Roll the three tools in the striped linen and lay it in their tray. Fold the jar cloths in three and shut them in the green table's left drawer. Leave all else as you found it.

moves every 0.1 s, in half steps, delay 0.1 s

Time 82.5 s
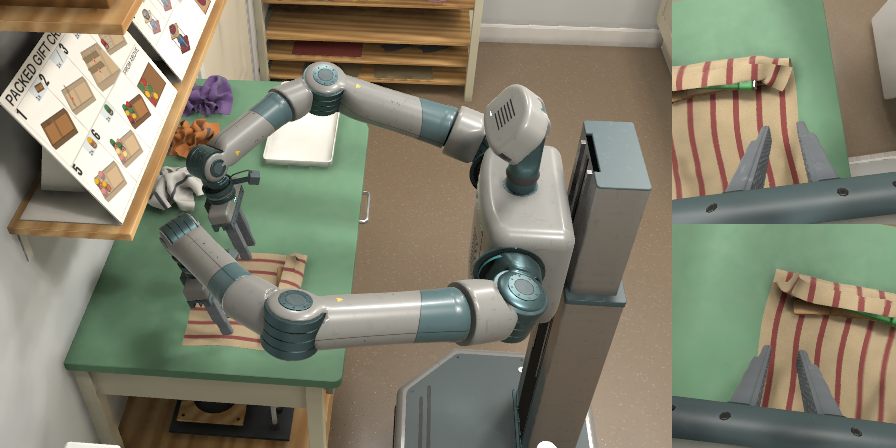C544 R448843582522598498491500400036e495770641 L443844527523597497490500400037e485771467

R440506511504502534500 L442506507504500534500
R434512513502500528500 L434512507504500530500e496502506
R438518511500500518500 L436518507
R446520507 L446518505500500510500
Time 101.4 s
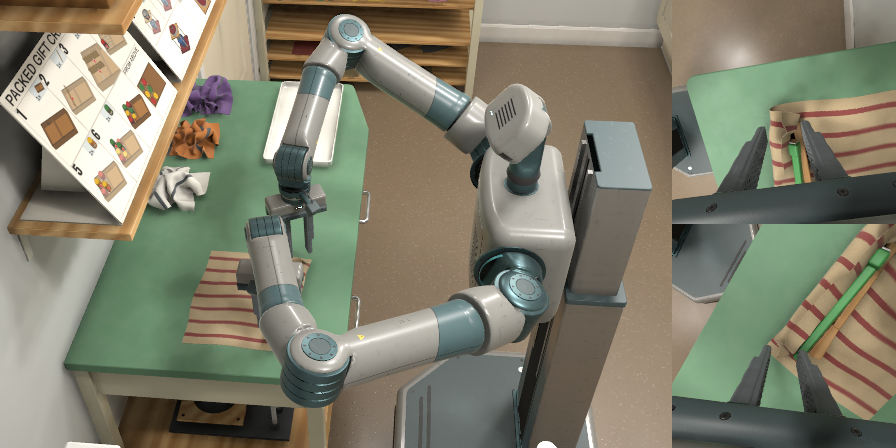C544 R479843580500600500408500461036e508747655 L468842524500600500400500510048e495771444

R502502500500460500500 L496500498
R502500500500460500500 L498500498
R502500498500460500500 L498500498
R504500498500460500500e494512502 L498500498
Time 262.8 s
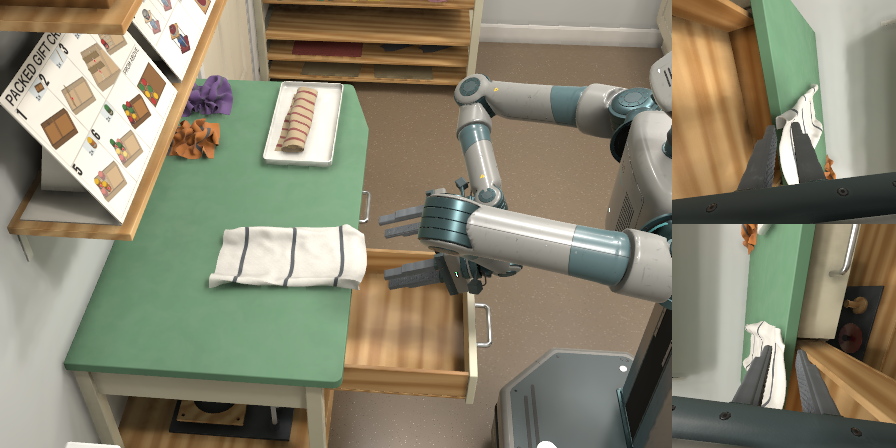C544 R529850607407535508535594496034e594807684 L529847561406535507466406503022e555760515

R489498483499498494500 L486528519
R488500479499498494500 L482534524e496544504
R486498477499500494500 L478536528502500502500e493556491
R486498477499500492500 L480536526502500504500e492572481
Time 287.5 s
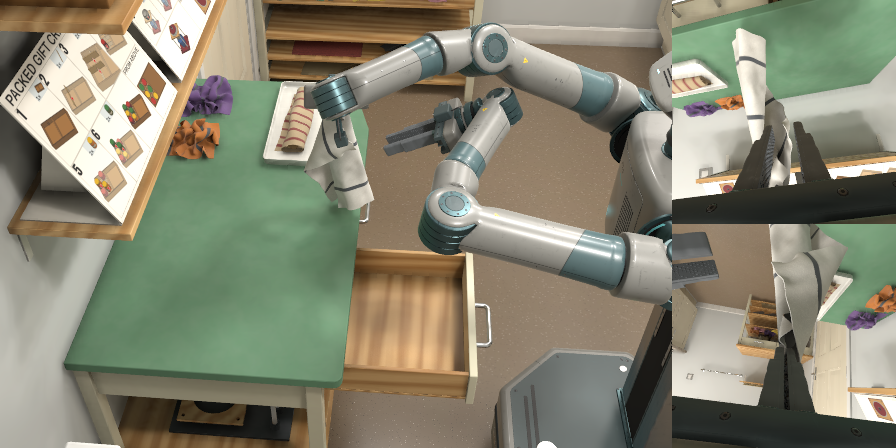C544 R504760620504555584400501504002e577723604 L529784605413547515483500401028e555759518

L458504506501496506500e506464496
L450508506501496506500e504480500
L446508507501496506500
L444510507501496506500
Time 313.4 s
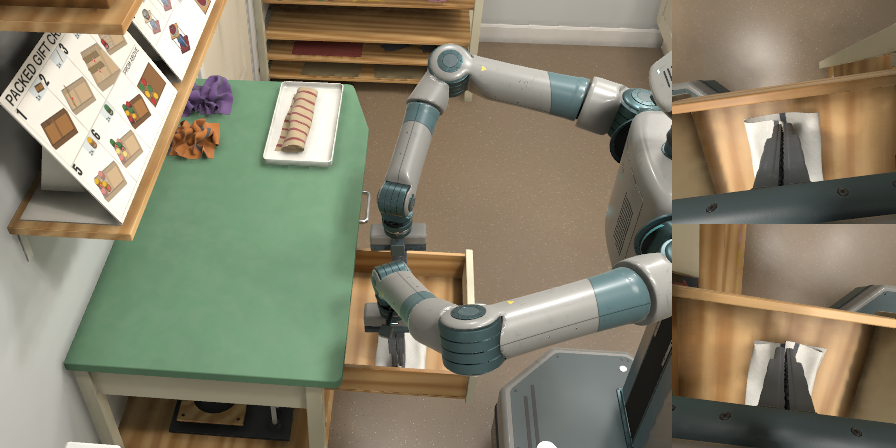C544 R539875585509600499599491491002e569765651 L535878526509600499401509508002e560770458

R474518504 L474514502
R478512504500500496500 L482510502500500496500
R484508501 L488506501
R492504501 L494502501
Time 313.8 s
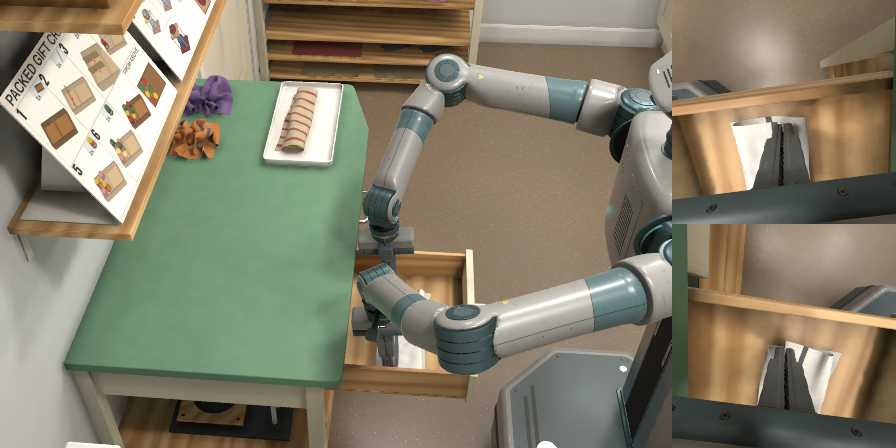C544 R534878586512599499599488491002e568770649 L530880527512599499401512508002e558774461

L498500500
hold
hold
R502498502500500500528 L502498500500500500528
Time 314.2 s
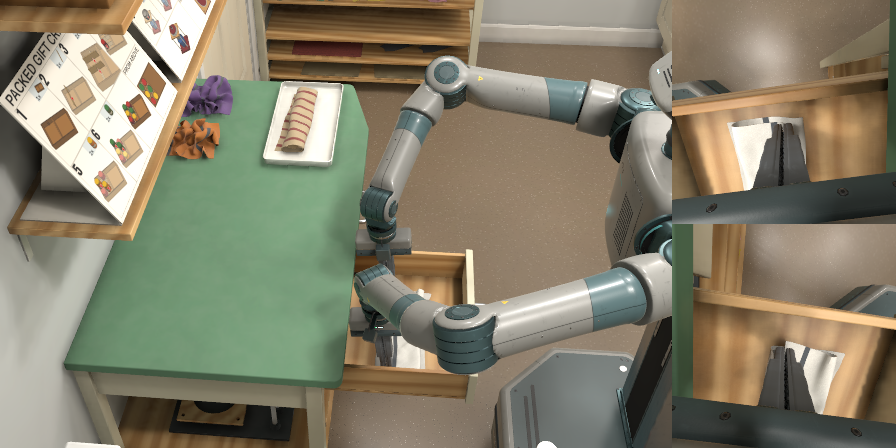C544 R533879585512599498599488491002e568772649 L529881527512599499401512508002e558774461

hold
hold
R502498500
hold
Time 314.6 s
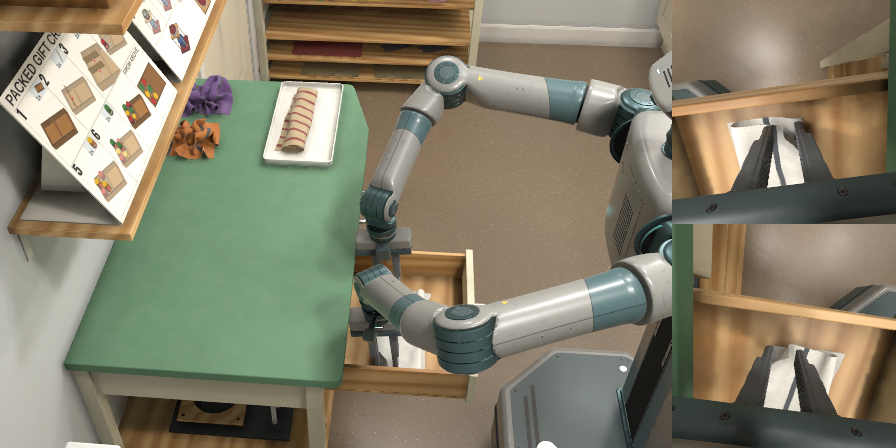C544 R533879586512599499599488491030e568772649 L529881527512599499401512508030e558774461

hold
R500496500500500502500 L500496502
R496494500501500506500 L494492503501500506500
R490490501501500510500 L486486501501500510500e498486504
R484486501501500516500 L480478502501500516500
R480476502502500522500 L476470500502500520500
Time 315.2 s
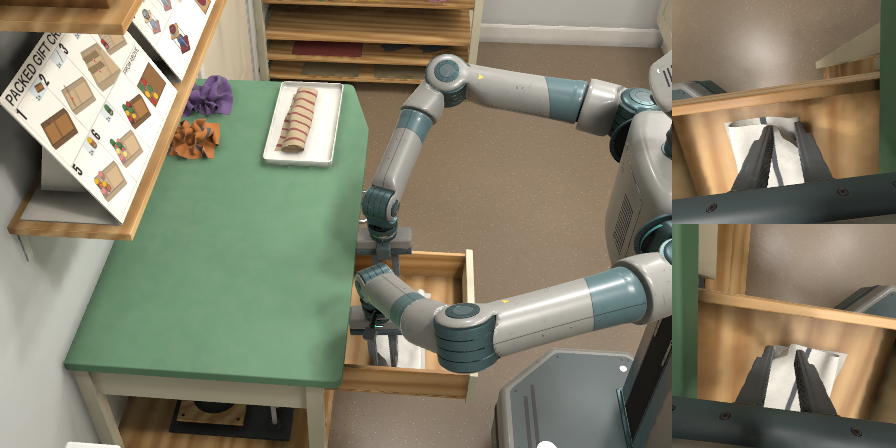C544 R532878586508600499599492491030e568770649 L528879527508600499401508508030e558773461

R482466506502500524500 L478460500502500524500
R484454505502500522500 L482448498502500524500
R489446507502500520500e509452507 L488442497502500522500
R495444506502500518500 L494442497502500518500e512460481
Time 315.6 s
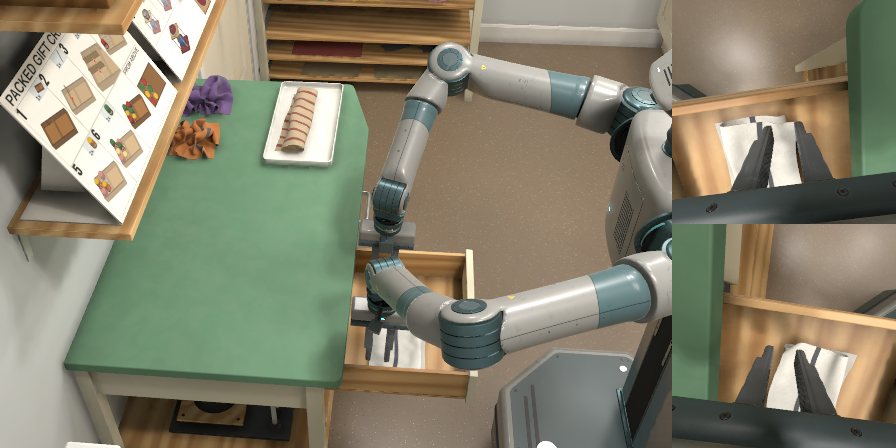C544 R529872586494600500599506491030e569764651 L523872527494600500401494508030e560767458

R503444506501500516500 L502442496501500516500
R508444503501500514500 L508442497501500512500
R514444503501500512500 L514444497501500510500
R518446502501500510500 L518446498501500508500
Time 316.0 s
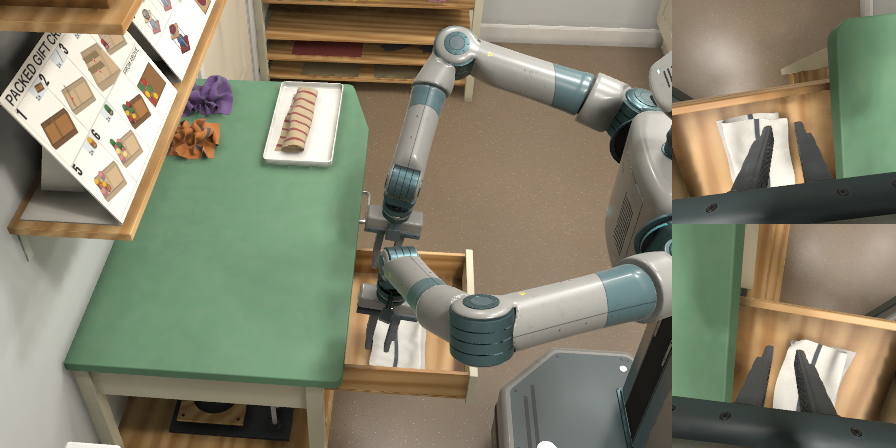C544 R529862587484599501598516492030e571755653 L524862526485599501402485508030e562760454

R520446500501500508500 L520446498499500508500
R522446500501500506500e512462505 L522446498499500508500
R522446500501500506500e514458505 L522444498501500508500
R520448502501500508500 L520448496501500508500
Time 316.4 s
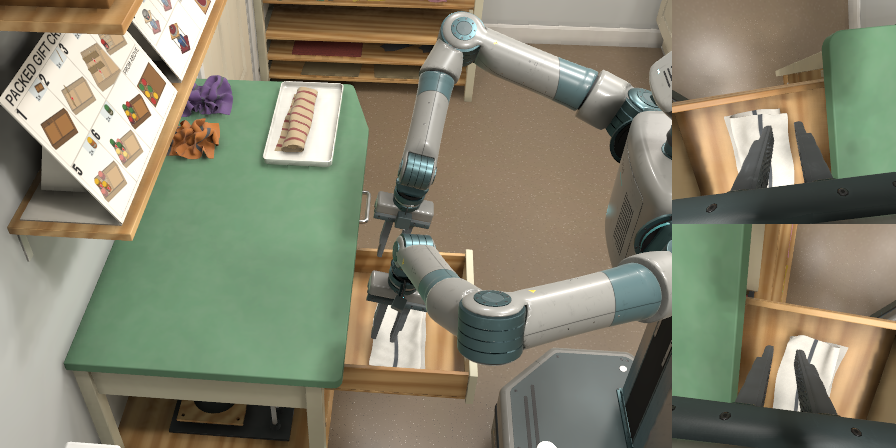C544 R532852587479598501597521492030e574747656 L527852525479598501403479508030e565754451

R518454500 L518454496501500506500
R516462501501500506500 L514462499501500506500
R512472501 L512472499e508480497
R510480501 L508480499
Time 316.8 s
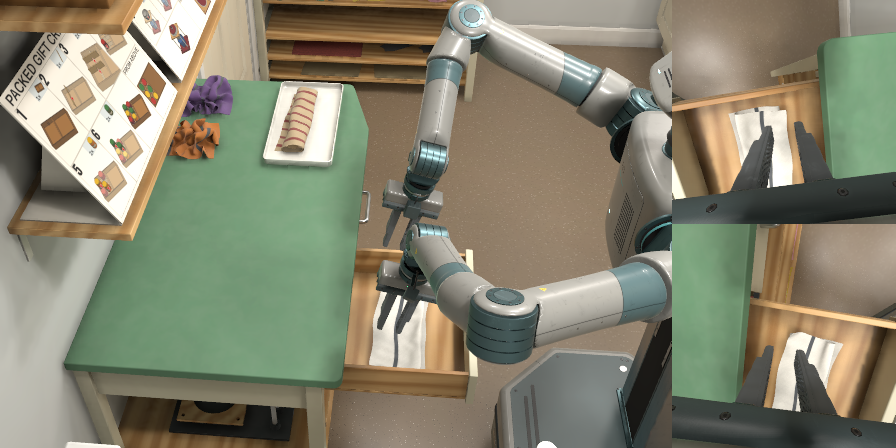C544 R535844587475597502596525492030e577740657 L530844525475597502404475508030e568749448

L506488499
hold
hold
R496494504500504502507
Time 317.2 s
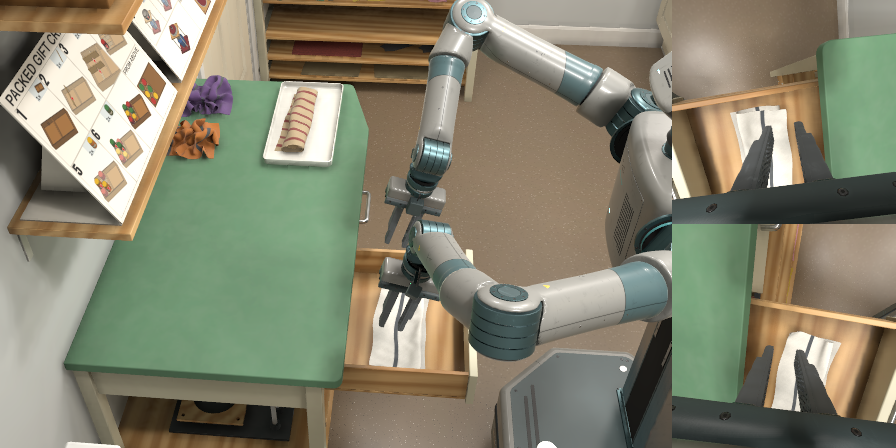C544 R536843587474597502596526492030e578739658 L530843525475597502404475508030e569746447

R493490507498510504500
R487484513495516506500
R481478518493522507500
R476472522491530507500
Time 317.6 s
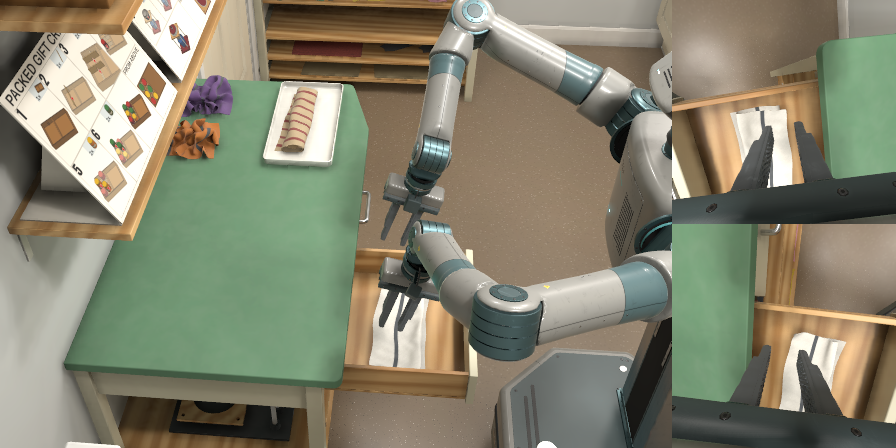C544 R534841589472596502595528485037e579738658 L530843525475597502404475508030e569746447

R470468527489534509500
R468466529489538511500
R466466529487538511500e514490519
R464468529487538511500
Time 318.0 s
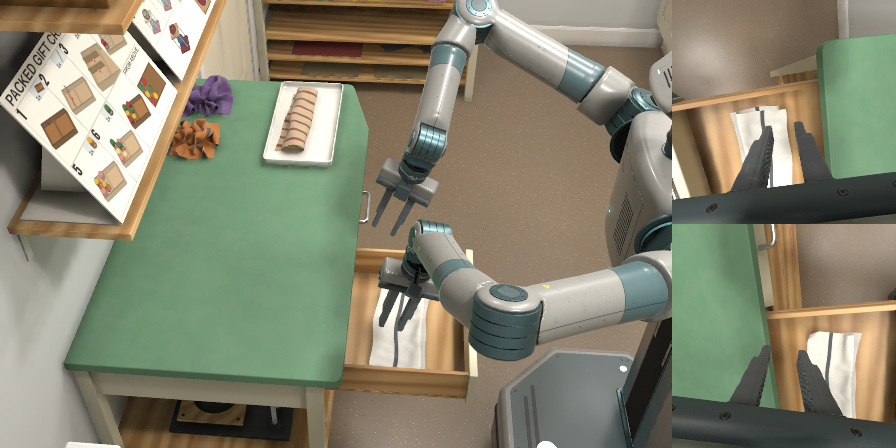C544 R528835593467594502587531463037e581737663 L530843525475597502404475508030e569746447

R462472529487538509500
R460480527487538507500
R456486526485538507500
R454496524485538507500
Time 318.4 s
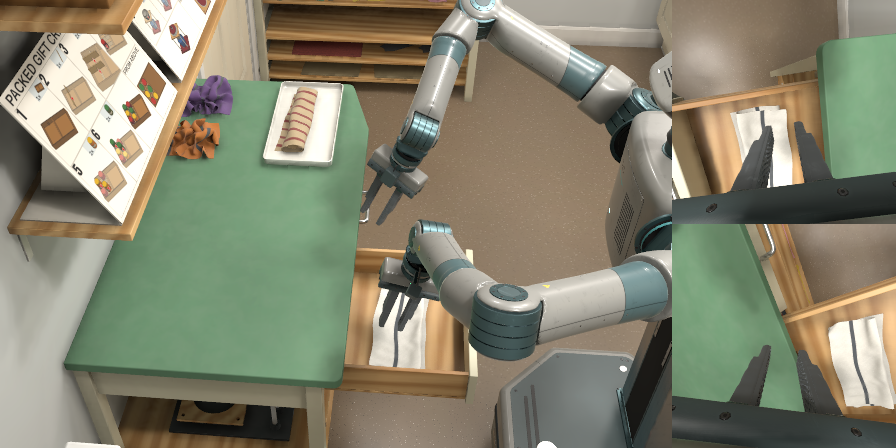C544 R521831598463593502574531440037e583736666 L530843525475597502404475508030e569746447

R452500524485538507500
R452502524482538506500e494520504
R450502522482538506500
R452502522482538506500
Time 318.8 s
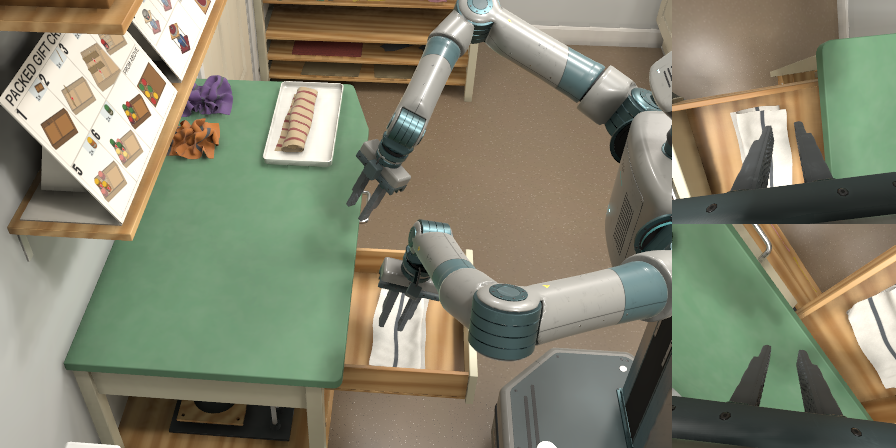C544 R512831603460592502556526421037e583739668 L530843525475597502404475508030e569746447

R452502522483536508500
R452502522483536508500
R452502524482538506500
R452504524484538505500e489520493
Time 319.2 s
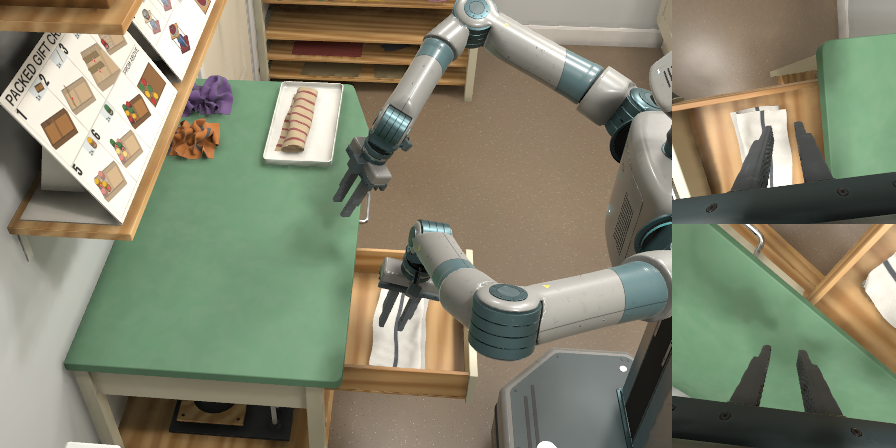C544 R502832607457590502535518408037e582743669 L530843525475597502404475508030e569746447

R452504522484538505500e489518491
R452504522485538507500e487520489
R452502522483536508500e487524491
R456502522484532505500
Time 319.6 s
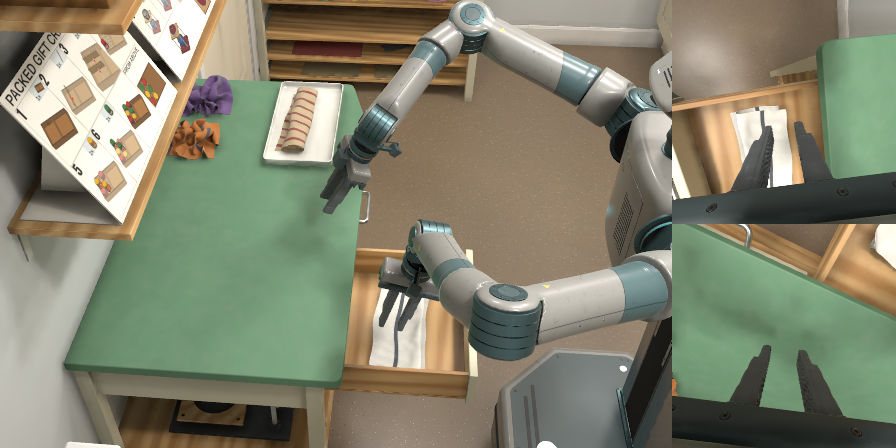C544 R493833611455589503511509401037e580746667 L530843525475597502404475508030e569746447

R463500519486528505500
R473500514490522503500
R481500508492516503500
R488498505
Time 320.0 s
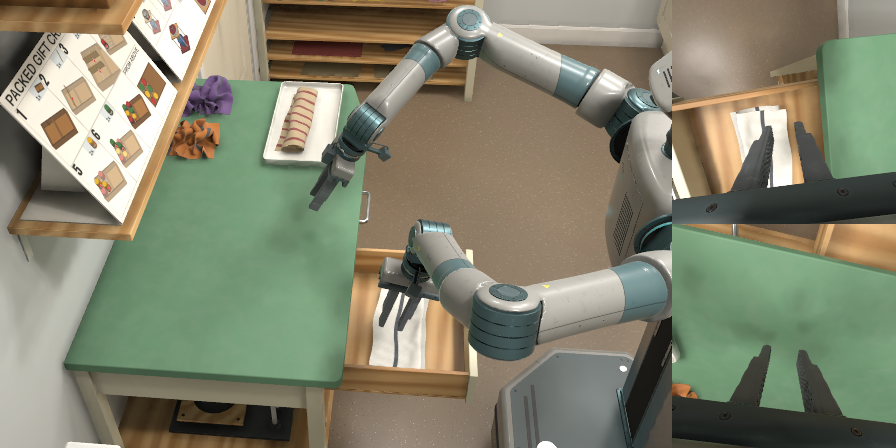C544 R487834614454589504494501400037e579749667 L530843525475597502404475508030e569746447

R496498502498504502500
hold
hold
hold
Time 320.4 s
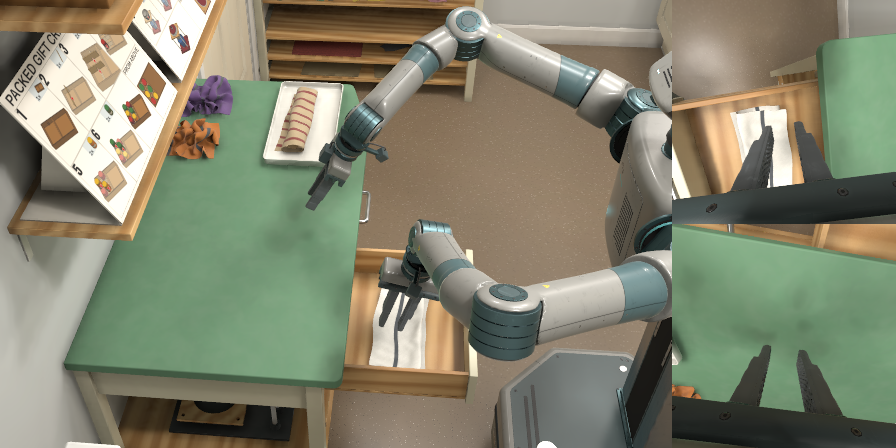C544 R485834615453588504492500400037e579750666 L530843525475597502404475508030e569746447

B501499500
B505494500
B511487500
B516479500
B521473500
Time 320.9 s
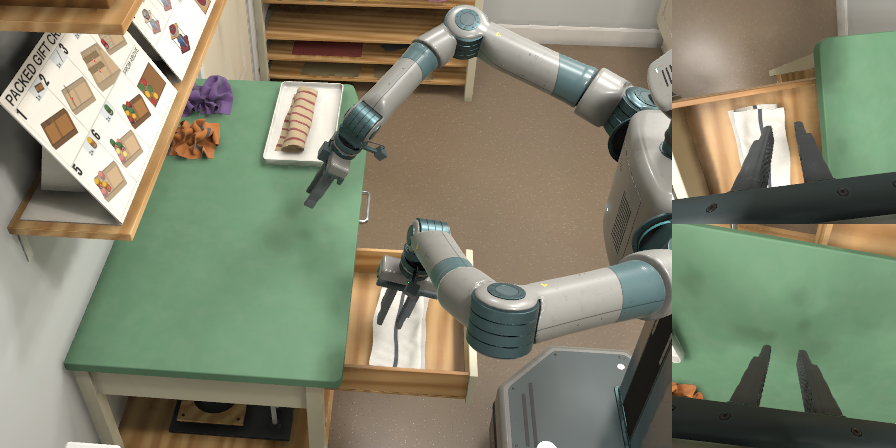C544 R484833617453588504492500400037e577750669 L529842527474597502404474508030e567746450

B527467500
B531462499
B534458499
B537454500
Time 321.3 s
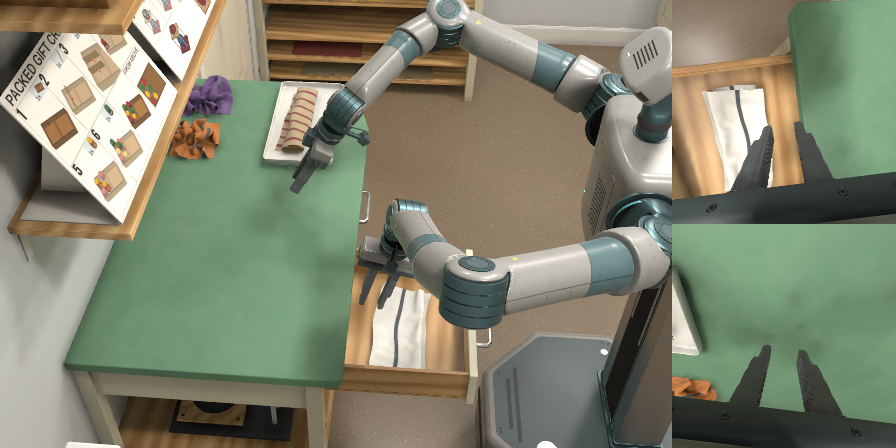C544 R474834633453588504491500400037e567750684 L518843543475597502404475508030e557747465

B540450500
B542448499
B543447499
B544446499
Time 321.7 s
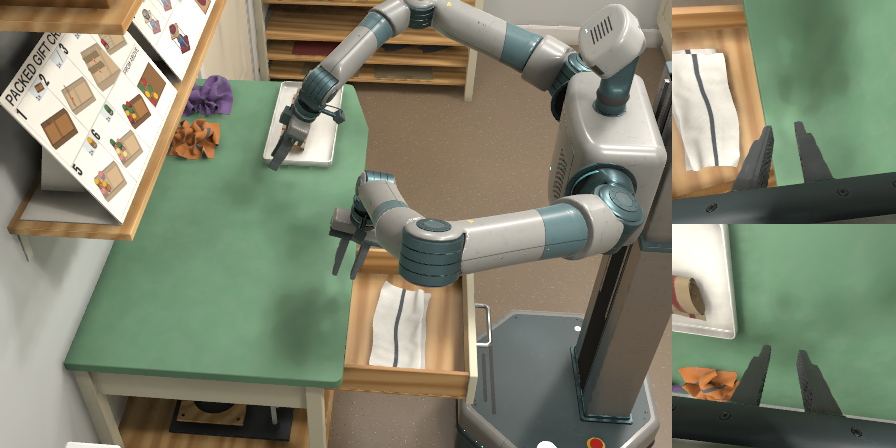C544 R458834656453588504491500400037e552750707 L503843566475597502404475508030e541747488

B543446500
B542448500
B540450499
B538453499
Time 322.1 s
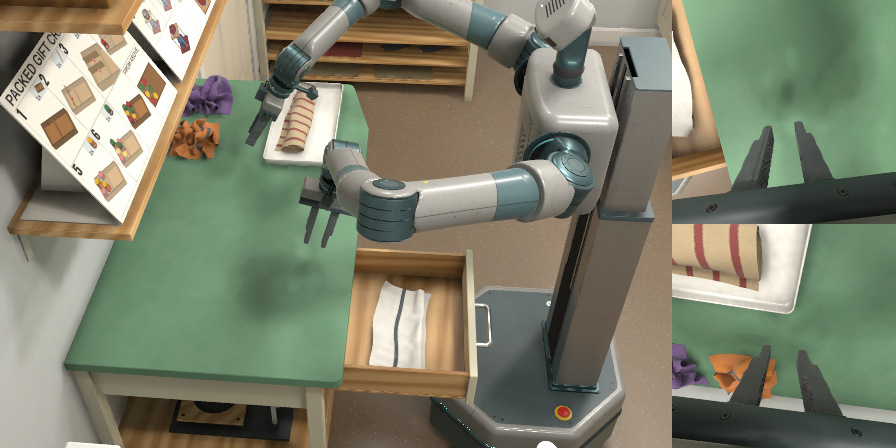C544 R442834681453588504491500400037e535750732 L486843591475597502404475508030e524746513

B535457500
B531462500
B526467499
B521473499
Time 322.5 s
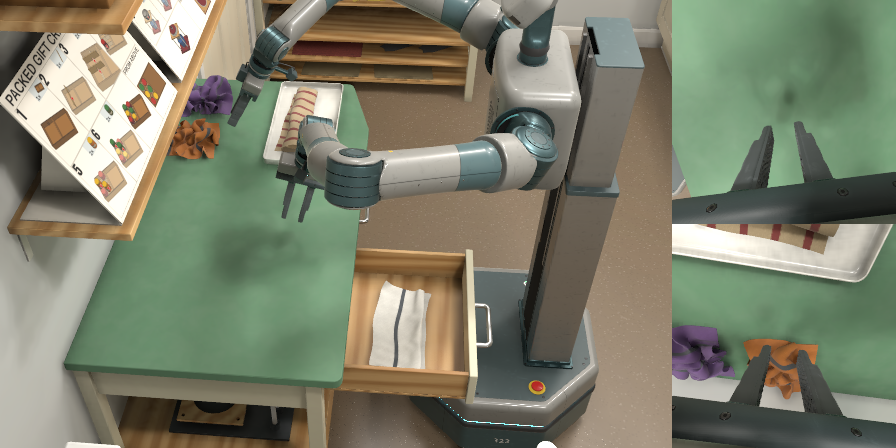C544 R428834702453588504491500400037e522750753 L472843612475597502404475509030e511746534

L504496498500500502500 B517479500
B511486500
B506493500
hold
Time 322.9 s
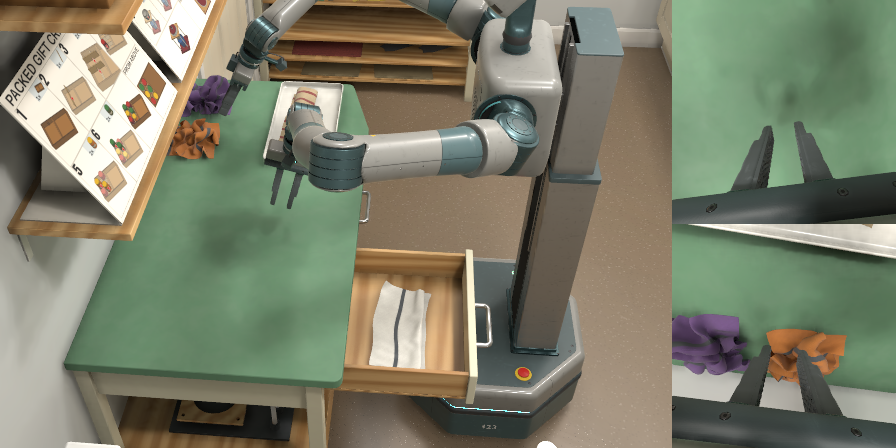C544 R421834713453588504491499400037e515750764 L466843623474597502404474509030e504746545

hold
hold
hold
hold
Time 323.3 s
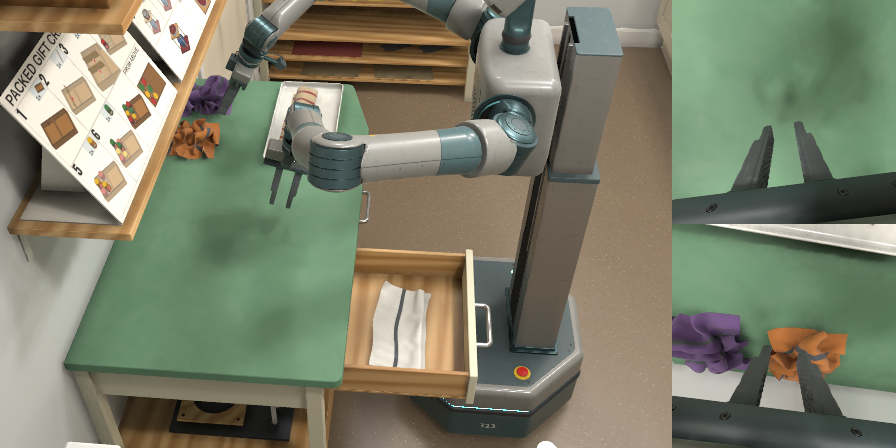C544 R421834713453588504491500400037e515750764 L466842623474597502404474509030e503746545

hold
hold
R502498500
R498504500500498496500
R494512499499496492500
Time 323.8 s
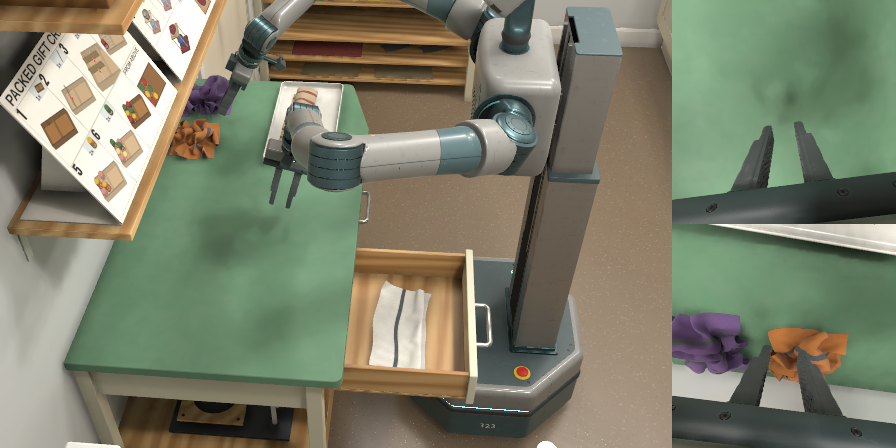C544 R421834713453588504491500400037e515750764 L465843623474597502404474509030e503746545

R488520499501492486500
R482528500500490480500
R476536498502486474500
R472542497501484470500
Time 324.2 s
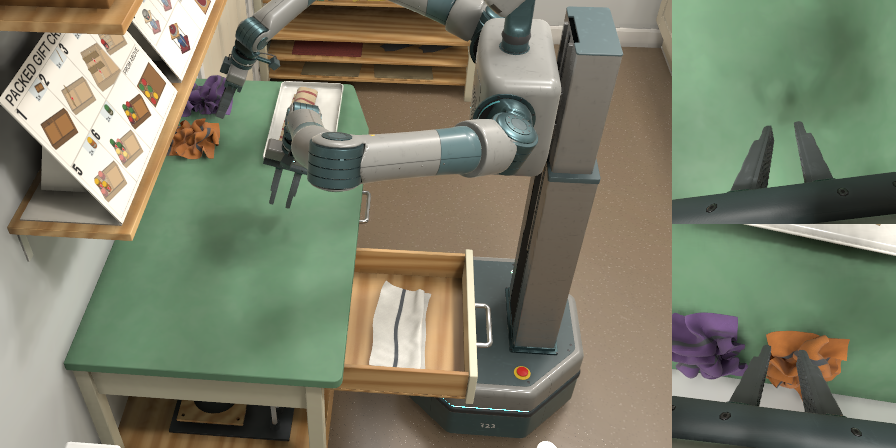C544 R419837713460592502495500400037e512753761 L465843623474597502404474509030e503746545

R470548497501482470500
R472548497499484472500
R480546496498488480500
R488540497499494488500
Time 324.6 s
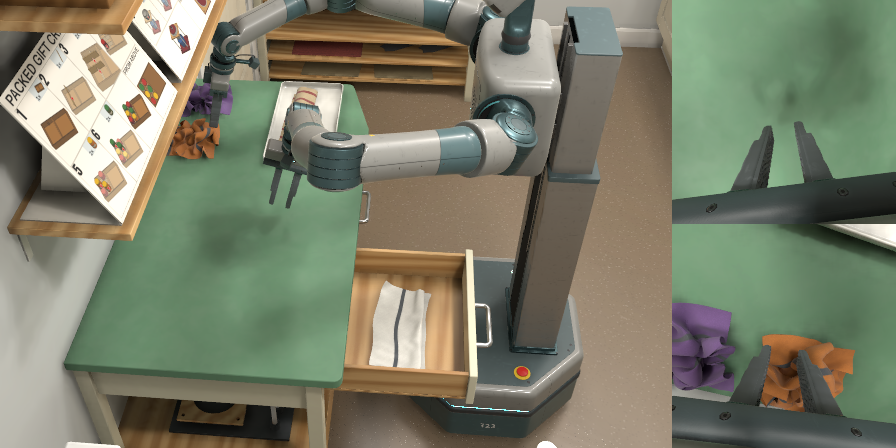C544 R413846713479598499506500400037e505765747 L465843623474597502404474509030e503746545

R496532500
R498524500
hold
hold
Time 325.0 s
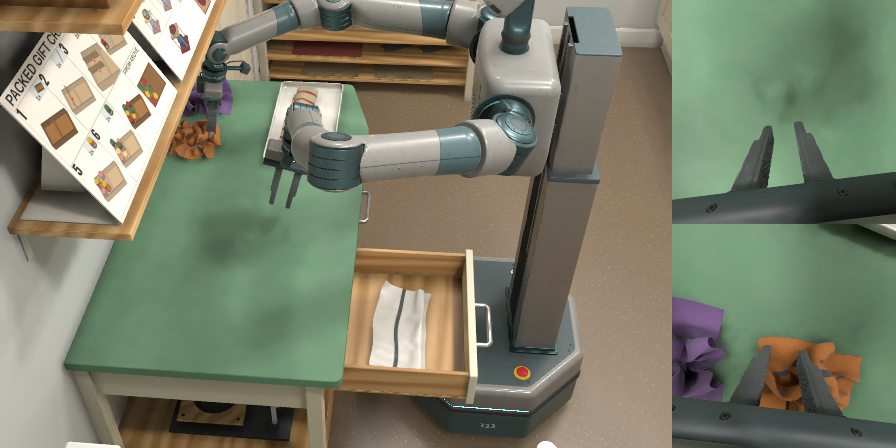C544 R411853712485599498508499400037e502772740 L465843623474597502404474509030e503746545

hold
hold
R502502502
hold
R502502502
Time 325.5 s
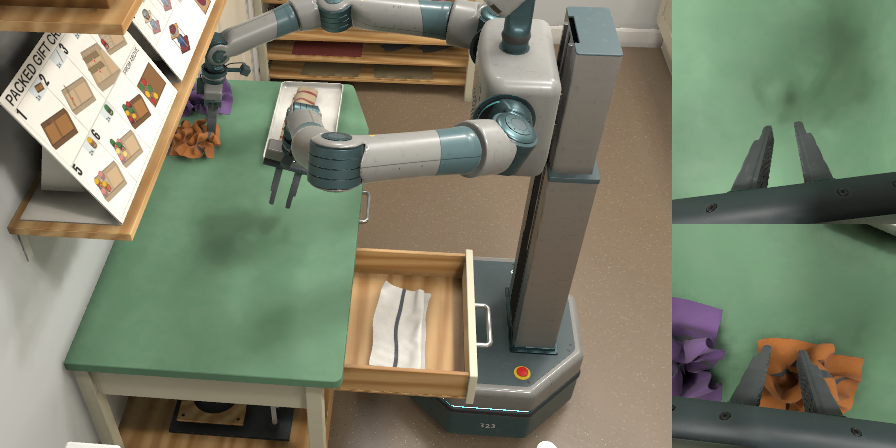C544 R411854712484599498508499400037e502772739 L465843623474597502404474509030e503746545

R502500500
R502502500
hold
hold
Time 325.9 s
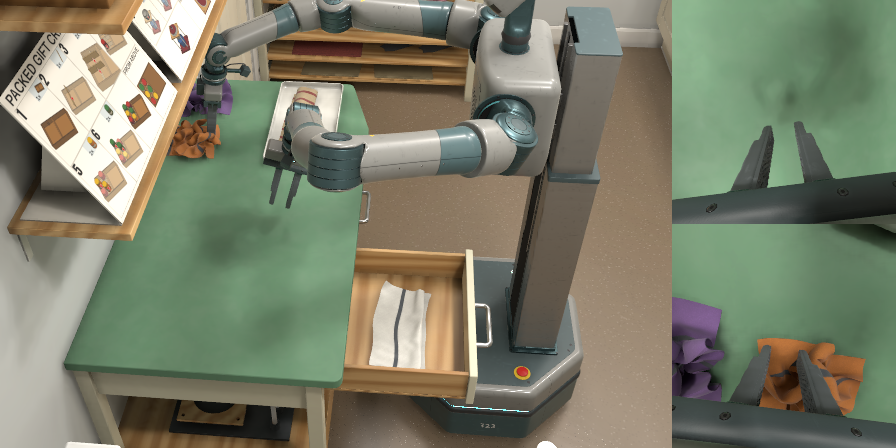C544 R411854712484599498508499400037e502773739 L465843623474597502404474509030e503746545

hold
hold
R502504500
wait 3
R502504502502500500497
R502504502502500500508
R502504502502500500508
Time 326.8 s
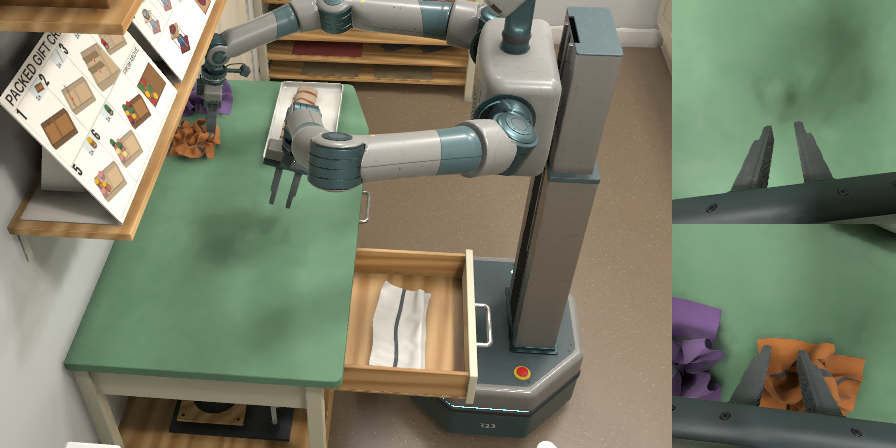C544 R411854712484599498508499400036e502773739 L465843623474597502404474509030e503746545

R502504502500500500508
hold
R502504504502500502497
R502504504502500502500
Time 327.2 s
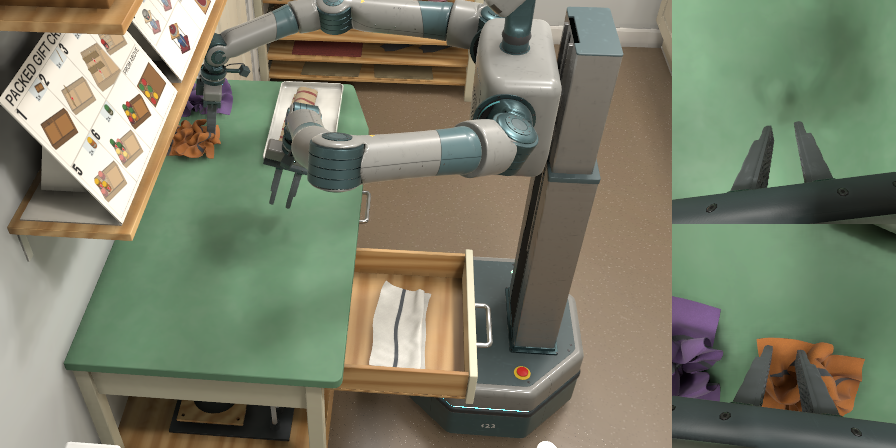C544 R410854712485599498509499400033e502773738 L465843623474597502404474509030e503746545

R502504504502500500497
hold
R504506504502500500497
hold
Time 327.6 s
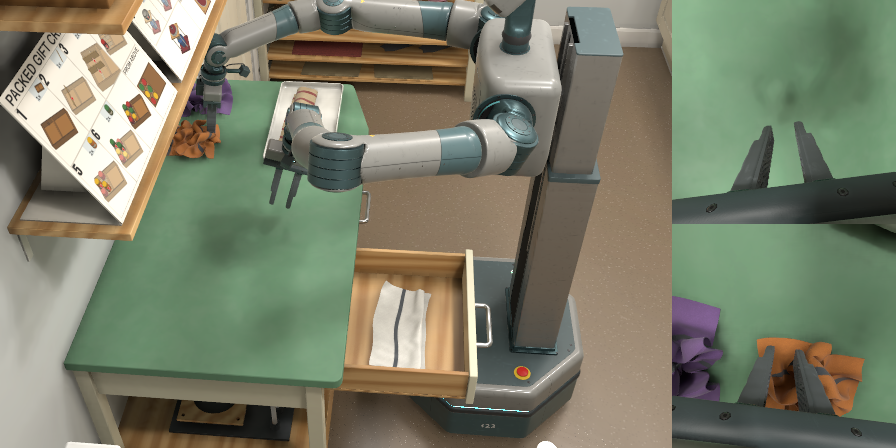C544 R410854712485599498509499400027e501773738 L465843623474597502404474509030e503746545

R504504504502500502497
hold
R503506506502500500497
hold
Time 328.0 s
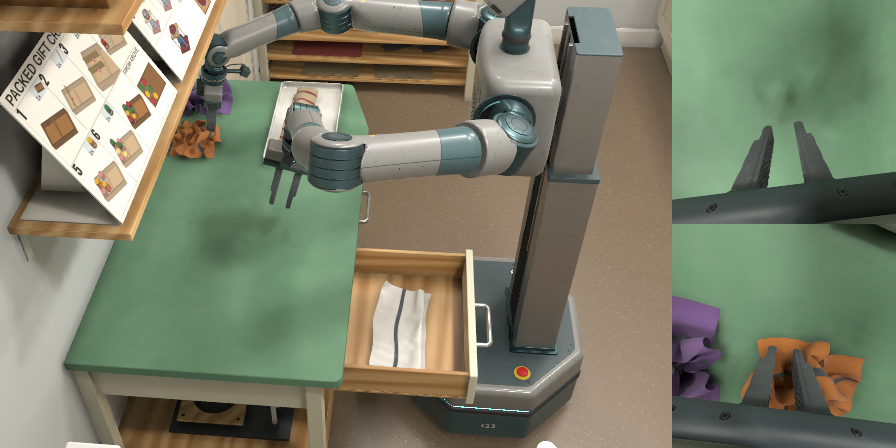C544 R410854712484599498509499400022e502773739 L465843623474597502404474509030e503746545

R502506504500500500497
hold
R504506504502500500497
hold
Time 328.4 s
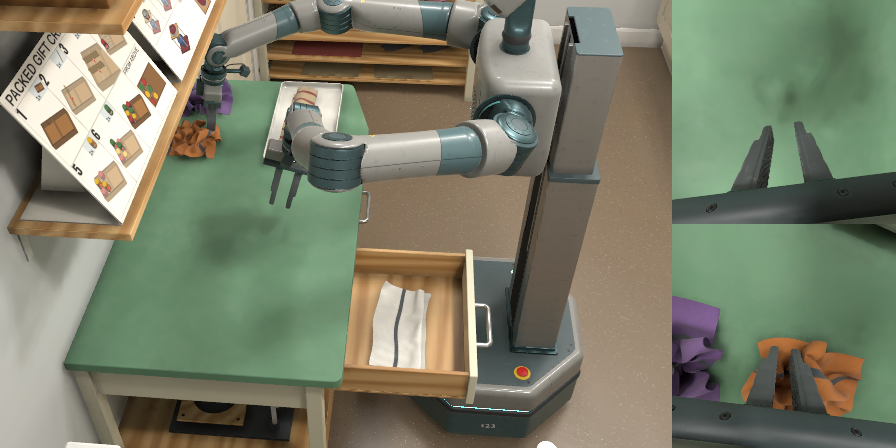C544 R410854712484599497509499400017e502773739 L465843623474597502404474509030e503746545

R504506504502500500497
hold
R503506506502500500497
hold
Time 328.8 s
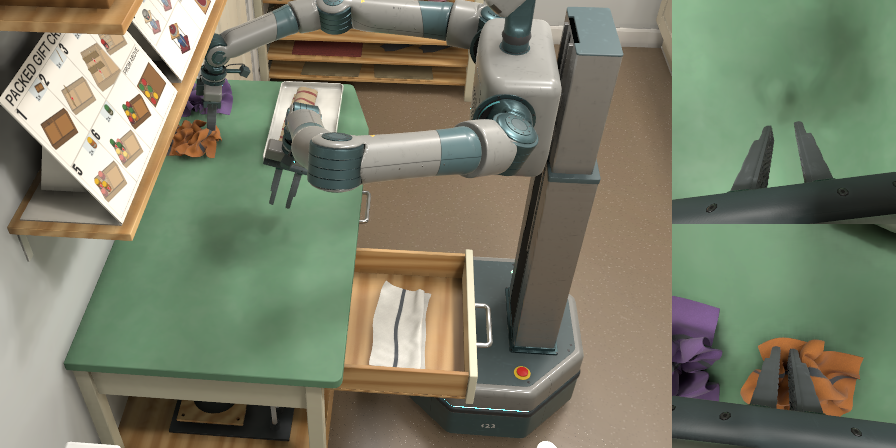C544 R410854711484599498509499400012e502773739 L465843623474597502404474509030e503746545

R505506506502500500497
hold
hold
hold
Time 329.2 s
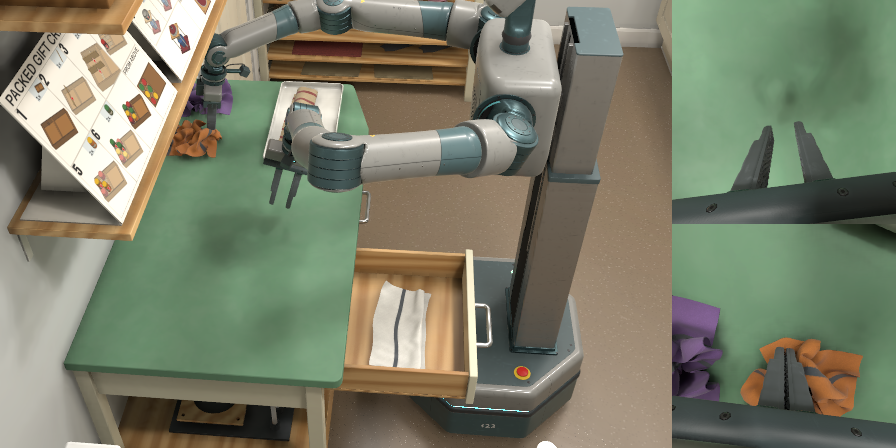C544 R410854712484599498509499400002e502773739 L465843623474597502404474509030e503746545

hold
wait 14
R504494502502502504497
R506490501503502510500
R506478499504504518500
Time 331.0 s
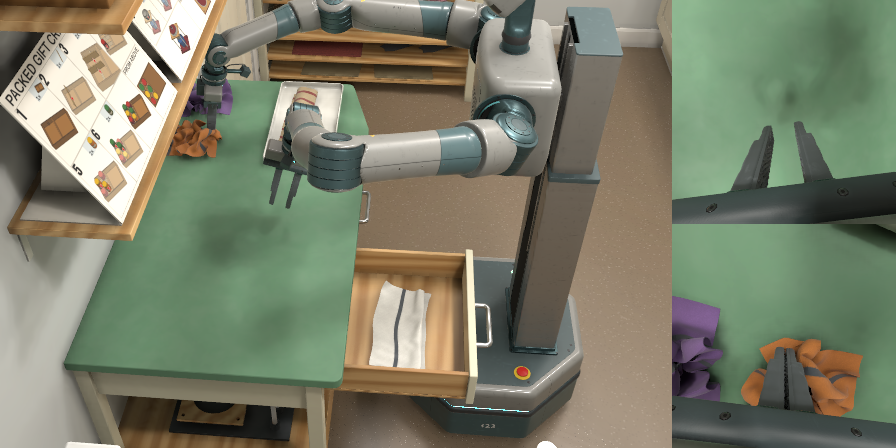C544 R410854712483599499508500400002e502773739 L465843623474597502404474509030e503746545

R508464497504504524506
R511448487505506530500
R512436477503506534500
R511430467501506534500e521438532
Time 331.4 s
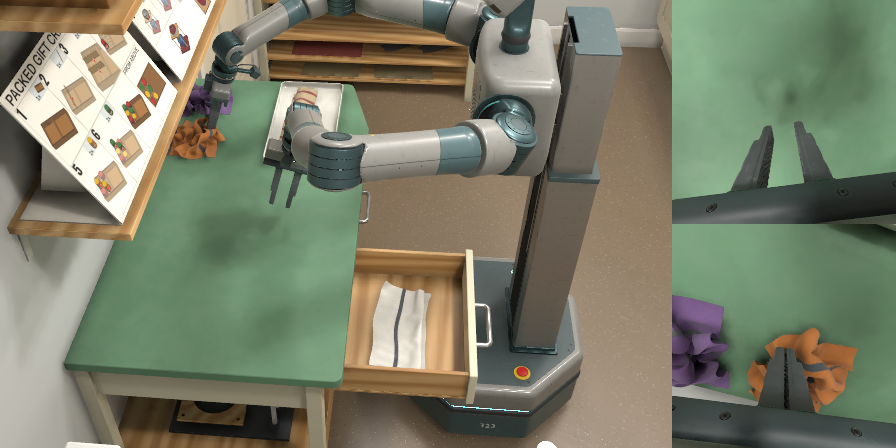C544 R411847710468595503505504400002e505765749 L465843623474597502404474509030e503746545

R510428459499504530500e516444517
R508428455498504526500e510452503
R508428455498504524500e508458497
R506428455498504524500e507460493
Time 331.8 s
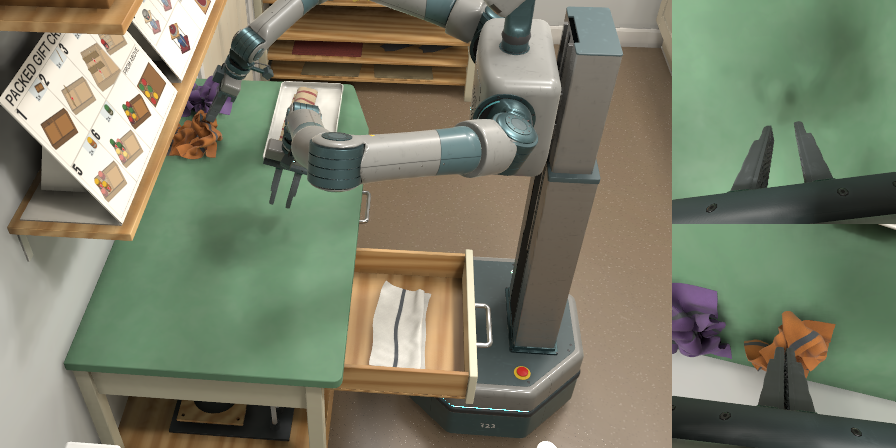C544 R413835703450587504501505400002e509754754 L465843623474597502404474509030e503746545

R508428453496504526500e507462493
R508428453496504526500e505464488
R508428453498504526500
R508428455498506526500
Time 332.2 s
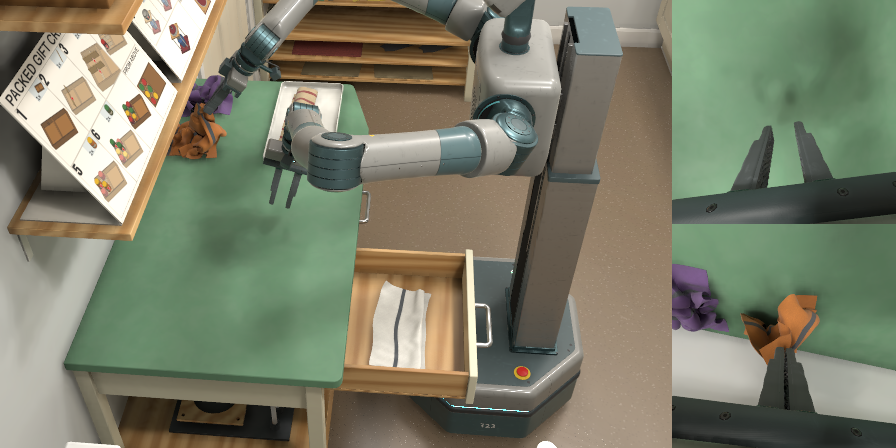C544 R414822695437578504497503400002e511746753 L465843623474597502404474509030e503746545

R508426455498506526500
R508426455498504526500
R508426455498504524500e500474474
R506434461498504522500e500476474
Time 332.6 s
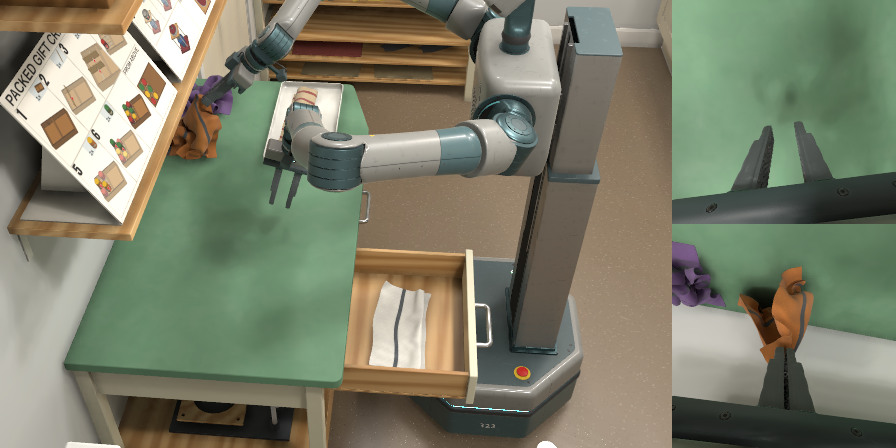C544 R415809686425566506494502400002e511741750 L465843623474597502404474509030e503746545

R507444467498504520500
R506458473499502516500
R506470481499502510500
R503480490499502506500
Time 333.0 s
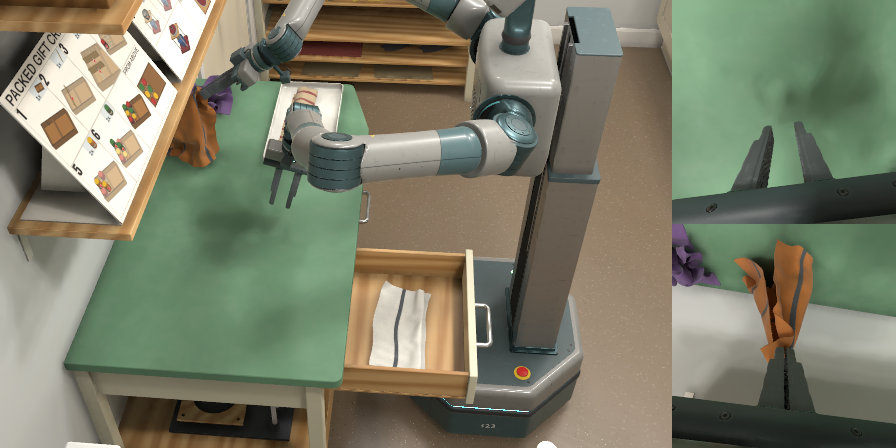C544 R415800680418557507492500400002e512736747 L465843623474597502404474509030e503746545

hold
R502496500500500502500
hold
hold
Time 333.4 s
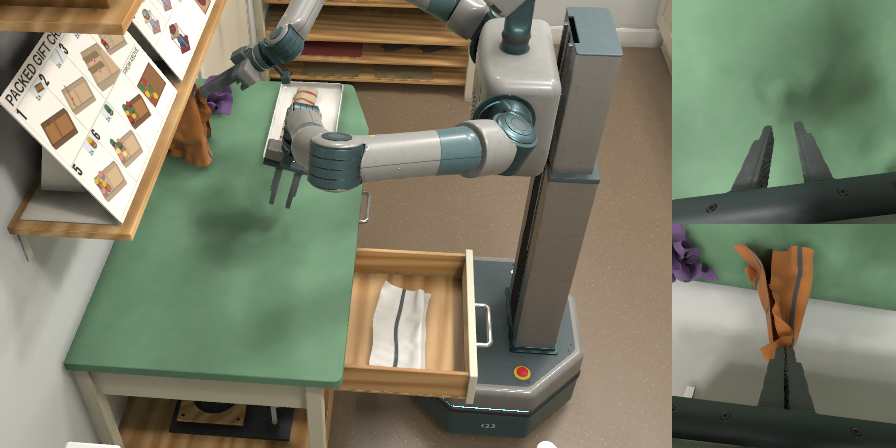C544 R415798679417556507491500400002e511736746 L465843623474597502404474509030e503746545

hold
B498503500
B494508500
B488515500
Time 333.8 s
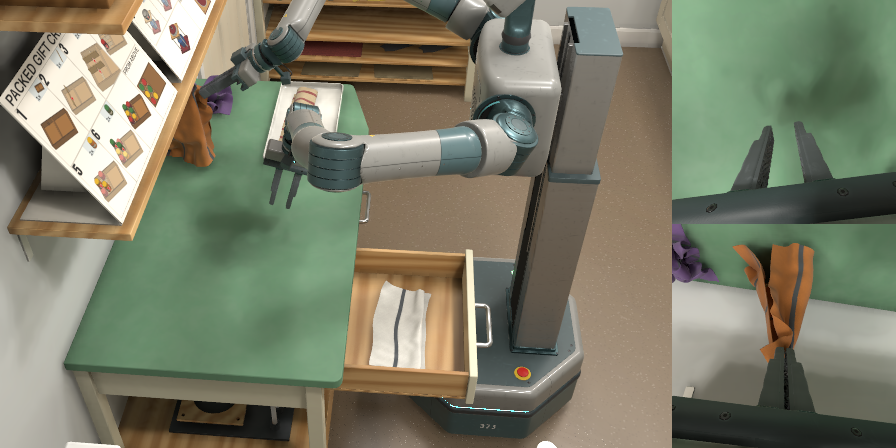C544 R416798679417556507491499400002e512736745 L466843622474597502404474509030e504746545

B482522501
B477528501
B473533500
B469538500
